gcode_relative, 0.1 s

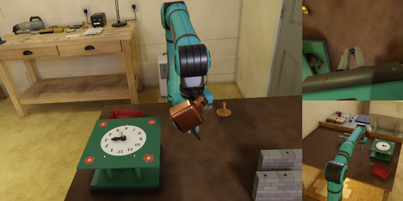R 735 131 988, 0 -1 -100, -37 93 0, 15. Base. Camera 1335 164 1453, -83 -21 -51, -19 98 -10

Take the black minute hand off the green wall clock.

G91 G1 X0.2 Y0.7 Z-17.7 A0.0 B0.0 C0.0 S0.0
